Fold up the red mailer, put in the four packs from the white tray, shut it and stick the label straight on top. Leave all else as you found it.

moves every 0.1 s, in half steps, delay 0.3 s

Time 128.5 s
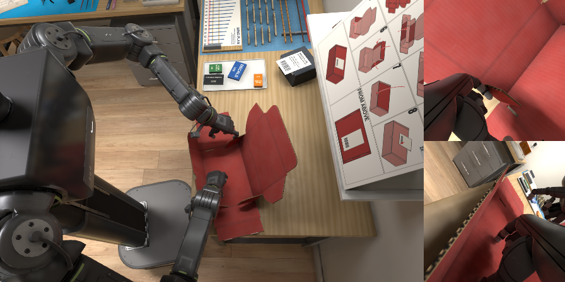C564 R483726315526596504489499599039t509504604i511575605m505537559r492534553l482533548e455659225 L489715355495600498400495505041t513498599i512425599m505464563r492466556l482467550e421654416

Ri502498501m500501500l500501499 L534534472499500490500
Rt504501500m500500502r500501501l500501501 L528530481499500493500
Ri502499500m500500503 L518518490
Rt503500500r500500502l500500502 L504494499i500498500
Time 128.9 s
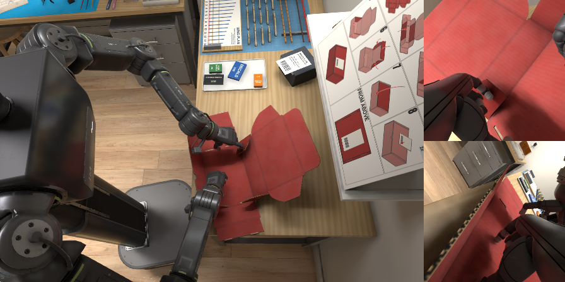C564 R483726315526596504489499599039t509504604i511575605m505537556r492534550l482533546e455659225 L494720347506600500400506505041t513497599i513425600m505464563r492466556l482467550e422661407

Rm500500502r500499502 L490464509e500482524
Rm500500502l500499501 L479442516
Ri501499501l500499501 L475432517
Rt503500501r500500501 L465438518
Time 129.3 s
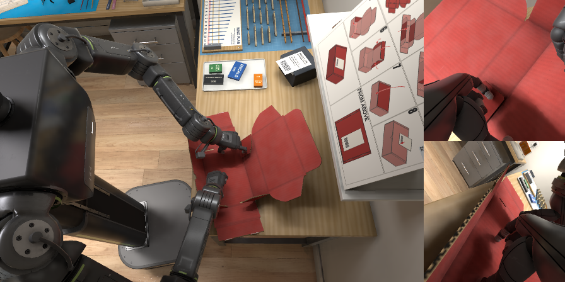C564 R483726315526596504489499599040t510504604i512576605m505537559r492535552l482534547e455659225 L496722345508600499400508505041t513497599i513424600m505464563r492466556l482467550e423663404

Rm500500501 L445454519
Ri501500500 L418476522i499500500
Rl500500501 L396498525500500500500
L384512525i500501500e421480543
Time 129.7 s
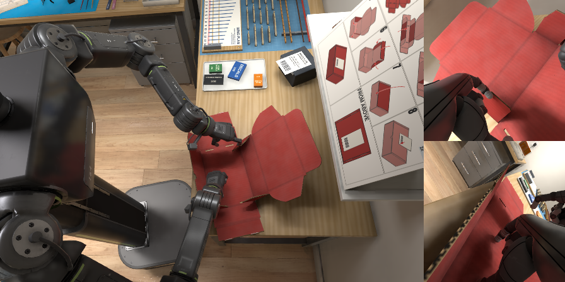C564 R483726315526596504489499599040t509504604i511575605m505537560r492534553l482533548e455659225 L491711348509600499401509505042t513497599i513423600m505464563r492466556l482467550e421659411

L379520524501500499500e418478540
L378524525e418474537
Rr500500501 L381528528500500500500e418468537
L382534532e423462533
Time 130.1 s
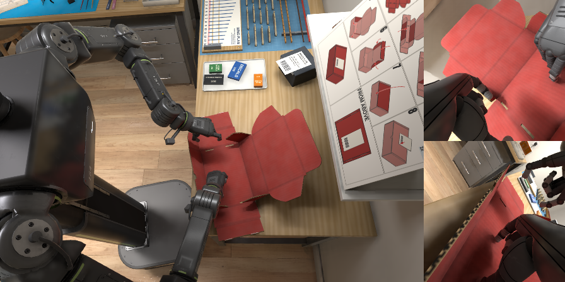C564 R483726315526596503489500599040t509504604i511575605m505537561r492534554l482533549e455659225 L472710352510600499401510505041t513498599i513423600m505464563r492466556l482467550e410656418

L384536535e429460528
L408530528
L445518516
hold
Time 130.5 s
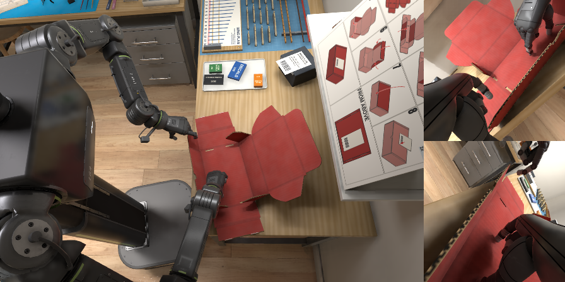C564 R483726315526596503489500599040t509504604i511575605m505537561r492534555l482533549e455659225 L451715358510599499401510505041t513497599i513424600m505464563r492466556l482467550e395651424

hold
hold
hold
hold
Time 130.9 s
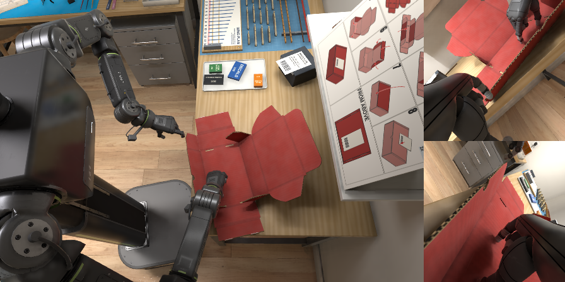C564 R483726315527596503489500599040t509504604i511575605m505537561r492534555l482533549e455659225 L441718361510599499401510505041t513497599i513424600m505464563r492466556l482467550e388646427

L504502499
L506502500
hold
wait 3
L503500497e478506493
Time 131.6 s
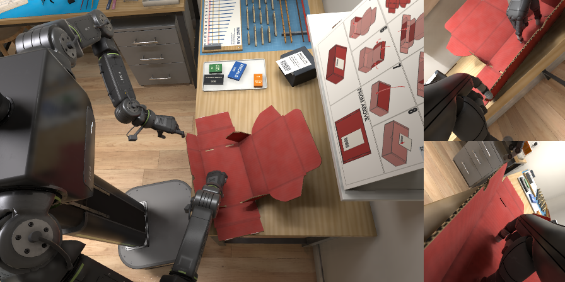C564 R483726315527596503489500599040t509504604i511575605m505537561r492534555l482533549e455659225 L441718361510599499401510505041t513497599i513424600m505464563r492466556l482467550e388646427

Le454514484
Le436518476
Le428520470
Le424522463
Le422522457
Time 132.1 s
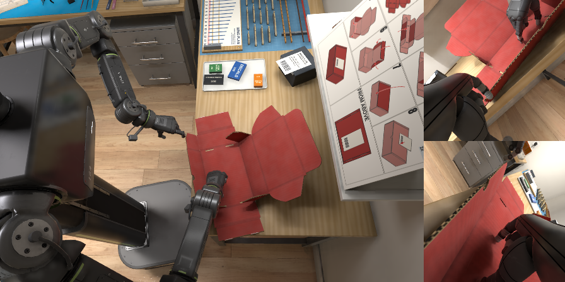C564 R483726315526596503489500599040t509504604i511575605m505537561r492534555l482533549e455659225 L441718361510600499401510505041t513497599i513424600m505464563r492466556l482467550e385647426

Le420522448
Le418524437
L503502500501500499500e417524427
Le420524418
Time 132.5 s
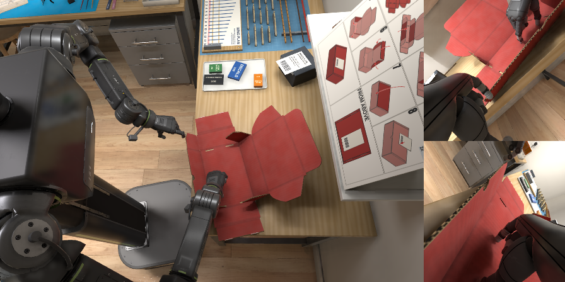C564 R483726315527596503489500599040t509504604i511575605m505537561r492534555l482533549e455659225 L441718361510600499401510506041t513497599i513424600m505464563r492466556l482467550e372651420

Le426522410
Le432522405
L503502500e441520400
L501520501e461516420
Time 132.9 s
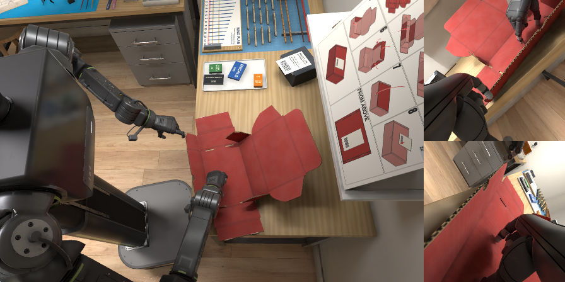C564 R483726315527596503489500599040t509504604i511575605m505537561r492534555l482533549e455659225 L441718361510600499401510506041t513497599i513424600m505464563r492466556l482467550e358655408

L499540501e482514446
L505550503
L515546505
L531522508
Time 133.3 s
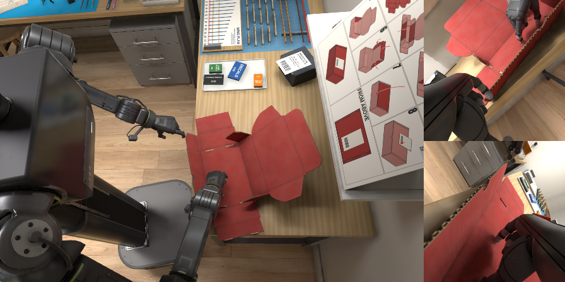C564 R483726315527596503489500599040t509504604i511575605m505537561r492534555l482533549e455659225 L441719361510599499401510506041t513497599i513424600m505464563r492466556l482467550e348659392

L545494511
L556474515500502500500
L561468515500506500500
L564476513500514500500
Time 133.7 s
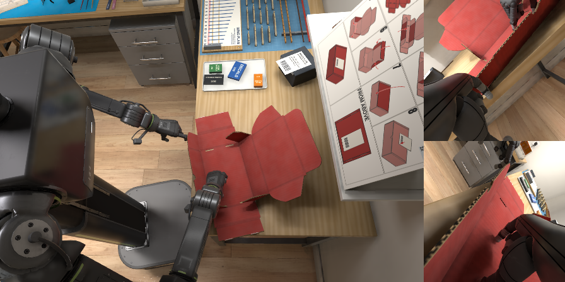C564 R483726315527596503489500599040t509504604i511575605m505537561r492534555l482533549e455659225 L443727362510599499401510506041t513498599i513424600m505464563r492466556l482467550e350662389

L566486511500524500500i499499499
L562494507499534499500
L555498502497540497500
L549500495496544496500i500498500
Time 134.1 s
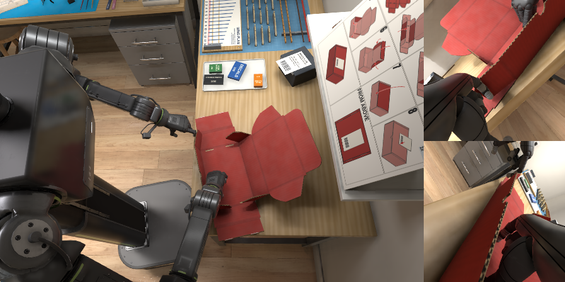C564 R483726315527596503489500599040t509504604i511575605m505537561r492534555l482533549e455659225 L453722364511599499401511509041t513498599i513425600m505464563r492466556l482467550e358665395

L543500491498546494500
L536500487498546494500
L531500483496544496500
L525500480497544497500
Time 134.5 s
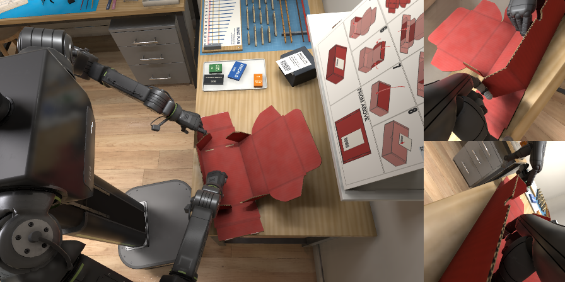C564 R483726315527596503489500599040t509504604i511575605m505537561r492534555l482533549e455659225 L463721364512599496406512532041t513497599i512424599m505464563r492466556l482467550e373663409

L521498479496544498500
L514496474497544500500
L508494469497544500500
L501494465501544501500i501499500
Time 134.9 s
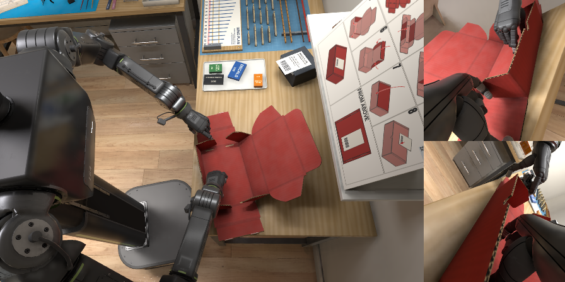C564 R483726315527596503489500599040t509504604i511575605m505537561r492534555l482533549e455659225 L469721361513599491419516556041t513497599i512423599m505464563r492466556l482467550e387657419

L497496460504544504500
L487502455508542506500
L480506453511538509500i500500501
L472510456512528508500
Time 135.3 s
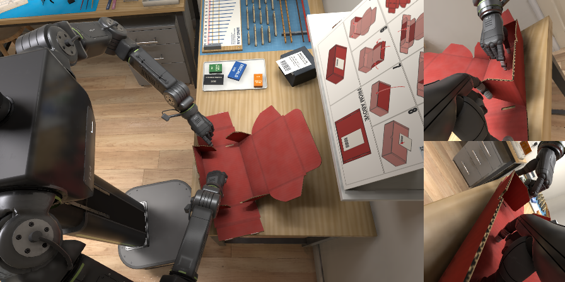C564 R483726315527596503489500599040t509504604i511575605m505537561r492534555l482533549e455659225 L470720356511599487437517576042t513497599i512423599m505464563r492466556l482467550e400652423

L467514460512520508500
L472512471508512506500
hold
L500482500i500500499
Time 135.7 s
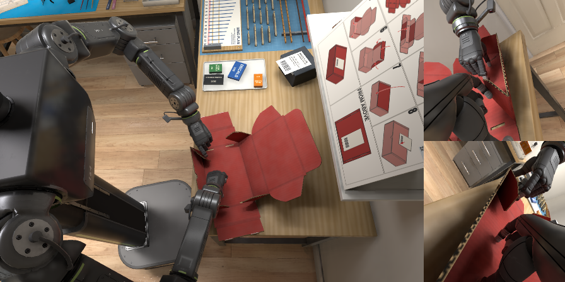C564 R483726315526596503489500599040t509504604i511575605m505537561r492534555l482533549e455659225 L467721349505600492455509589042t513497599i513423600m505464563r492466556l482467550e407652422

L511454509
L517432517
L522426518
L528428523500502503500
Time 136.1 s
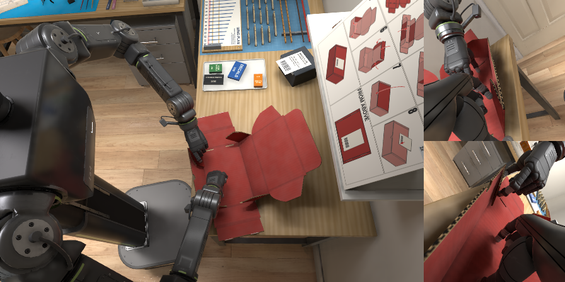C564 R483726315526596503489500599040t509504604i511575605m505537561r492534555l482533549e455659225 L463722346502600495460505591042t513498599i512423600m505464563r492466556l482467550e408654421

L538432531500506503500
L557448546498514507500
L576464559495522512500
L574488563484522512500
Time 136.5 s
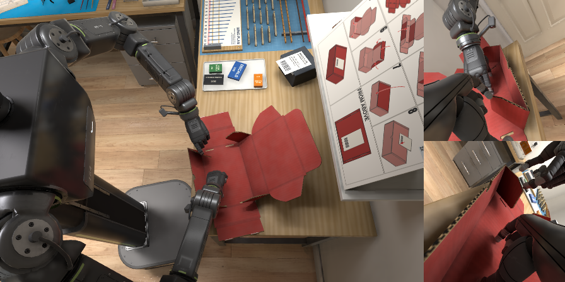C564 R483726315527596503489500599040t509504604i511575605m505537561r492534555l482533549e455659225 L466709349502600495460505592041t513498599i512423599m505464563r492466556l482467550e409648425

L554510559471516510500
L531530550461508505500
L517538544459502502500
L510544539459498502500
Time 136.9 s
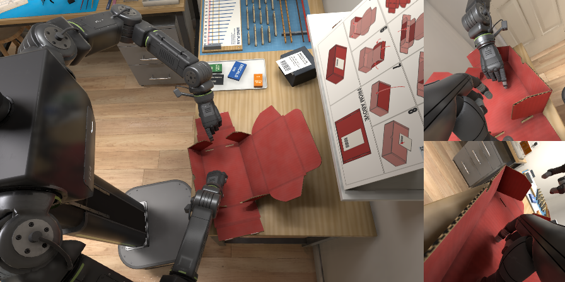C564 R483726315526596503489500599040t509504604i511575605m505537561r492534555l482533549e455659225 L477702358495600492470506595041t513498599i512423599m505464563r492466556l482467550e416643426

L509544537459498502500
L507534526472498501500
L503518513484500500500
hold
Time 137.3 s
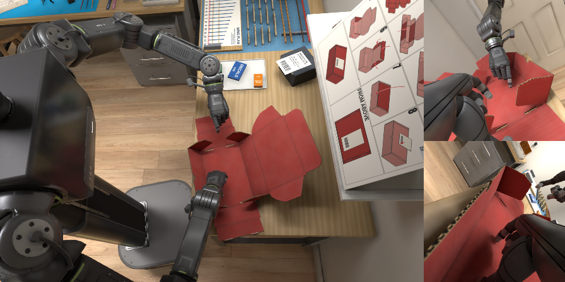C564 R483726315526596503489500599040t509504604i511575605m505537561r492534555l482533549e455659225 L481707366492594468473529592041t513498599i512423599m505464563r492466556l482467550e415649422

L500502500500500500500
hold
hold
Lt508496502i500495500m500500503
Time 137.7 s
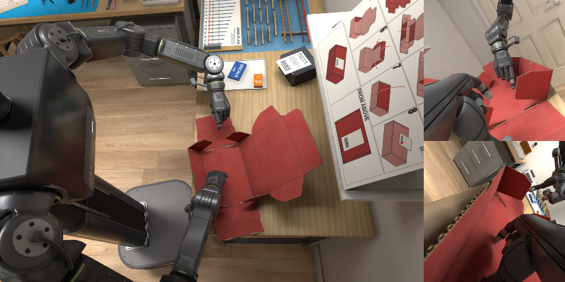C564 R483726315526596503489500599040t509504604i511575605m505537561r492534555l482533549e455659225 L482711369492589455472541587041t513498599i512423599m505464563r492466556l482467550e416653419

Lt532479500i502481498m499495520r500501510l500501503
Lt546458490i505471494m498464542r498486535l498497519
Lt538442475i507468487m498419527r494446543l492474536
Lt510439466i507479488m500415500r494418518l486436522
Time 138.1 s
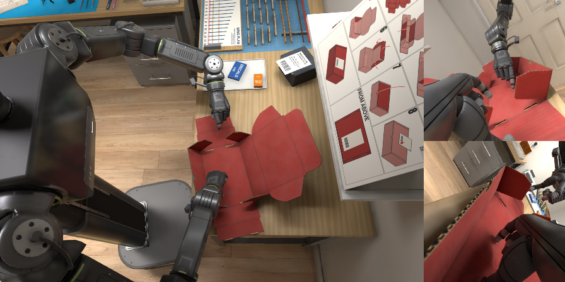C564 R483726315526596503489500599040t509504604i511575605m505537561r492534555l482533549e455659225 L482711369492589456472541587041t518496600i512420599m505464565r492467556l482467550e416653419

Lt487453472i505491493m501445480r496428490l485435500
Lt483475485i503493493
Lt489491495m500495494
Lt503501500m500500499r500496496l500497497
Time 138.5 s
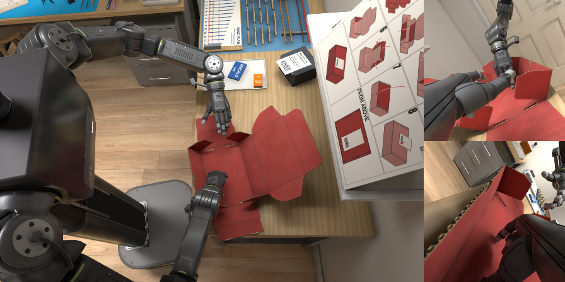C564 R483726315526596503489500599040t509504604i511575605m505537561r492534555l482533549e455659225 L482711369492589456472541587035t563430572i520385587m503381595r486401598l472423588e416653419

Lt530519494
Lt532522492
Lt529524490
Lt521524490
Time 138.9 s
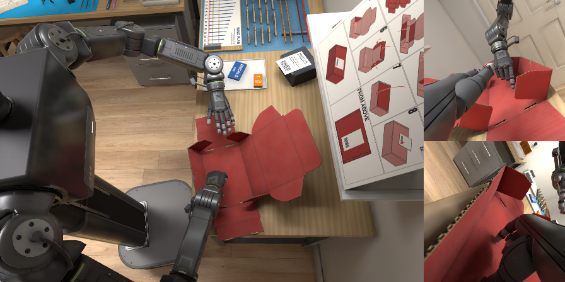C564 R483726315526596503489500599040t509504604i511575605m505537561r492534555l482533549e455659225 L482711369492589456472541587026t553416563i522379581m504375590r485379582l467398573e416653419

Lt515522491
Lt513524490
Lt511529487
Lt508532485
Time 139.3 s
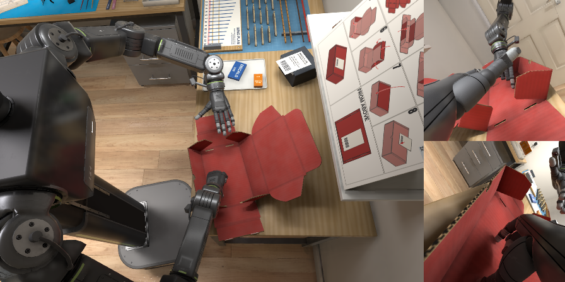C564 R483726315526596503489500599040t509504604i511575605m505537561r492534555l482533549e455659225 L482711369492589456472541587055t590445552i522379581m504376592r485378582l467398573e416653419

Lt504531484
Lt500525487
hold
hold
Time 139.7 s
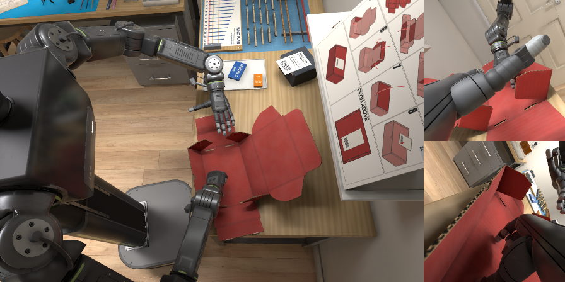C564 R483726315526596503489500599040t509504604i511575605m505537561r492534555l482533549e455659225 L482711369492589456472541587081t603480537i522379581m504376592r485378582l467398573e416653419

hold
hold
hold
L500500497
hold
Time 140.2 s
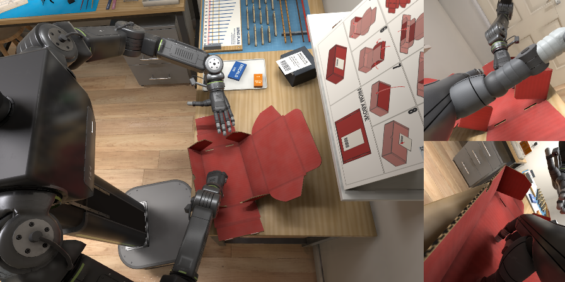C564 R483726315526596503489500599040t509504604i511575605m505537561r492534555l482533549e455659225 L482711369492589456472541587081t602499526i522379581m504376592r485378582l467398573e416653419

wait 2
L525512483498496504500
L547522466497490508500
L562530453496488511500
L562530453496486511500
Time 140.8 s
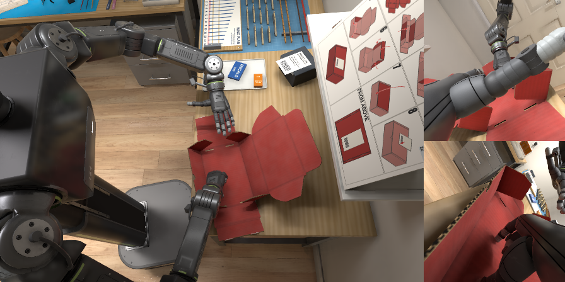C564 R483726315526596503489500599040t509504604i511575605m505537561r492534555l482533549e455659225 L482711369492589456472541587081t602499526i522379581m504376592r485378582l467398573e415653419

L548534460497490508500
L530536474498492507500
L511538485
L499534493
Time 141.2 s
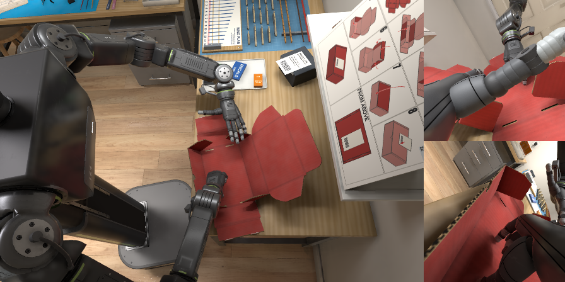C564 R483726315526596503489500599040t509504604i511575605m505537561r492534555l482533549e455659225 L492717362489587452463541583081t602499526i522379581m504376592r485378582l467398573e424657411

L485524495500502500500
L475510496500504500500e487500512
L466504495501506501500
L465502496500506503500
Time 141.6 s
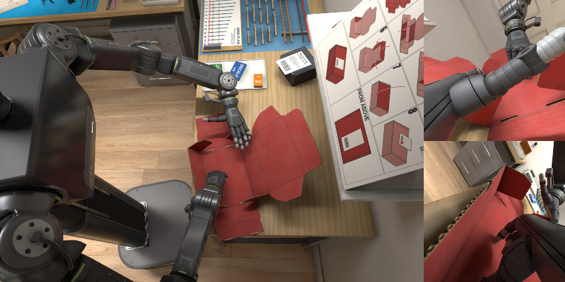C564 R483726315526596503489500599040t509504604i511575605m505537561r492534555l482533549e455659225 L494723359488587451460541582081t602499526i522379581m504376591r485378582l467398573e428660405

L465504496500508503500
L465506496500508503500
L465508496500508503500
L463512495498508504500
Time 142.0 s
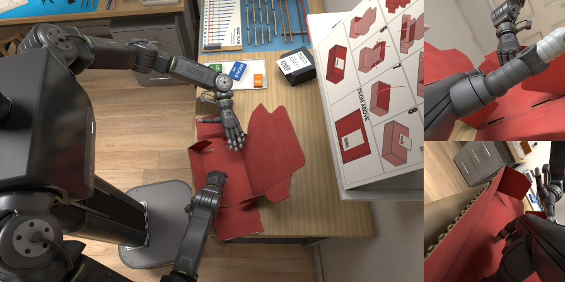C564 R483726315526596503489500599040t509504604i511575605m505537561r492534555l482533549e455659225 L488723358486587452463541583081t602499526i522379581m504376591r485378582l467398572e425660407

L465516496498508504500
L468518497498508504500
L479516497
hold
